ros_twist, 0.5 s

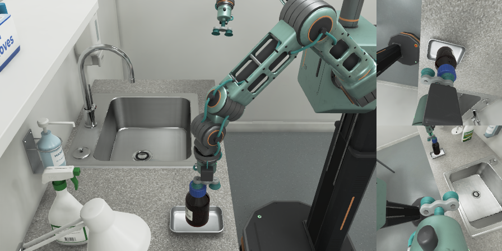R 443 -143 380, 11 70 -71, 99 -13 2, 40. L 524 434 164, -1 0 -100, 100 -4 -1, 0. Camera 584 1135 861, -1 -82 -58, -100 1 1

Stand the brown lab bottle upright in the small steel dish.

right_twist: {linear: {x: 0.000, y: 0.000, z: 0.000}, angular: {x: 0.00, y: 0.00, z: 0.00}}
right_gripper: {position: 0.040}
left_twist: {linear: {x: 0.000, y: 0.001, z: -0.025}, angular: {x: 0.00, y: 0.00, z: 0.00}}
left_gripper: {position: 0.000}
